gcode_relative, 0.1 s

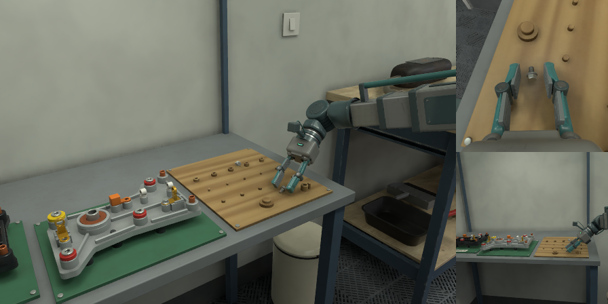R 340 -490 22, 76 21 -61, 26 -96 0, 33. Base. Camera 916 139 464, -50 -78 -38, -84 55 -1

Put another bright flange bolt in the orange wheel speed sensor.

G4 P0
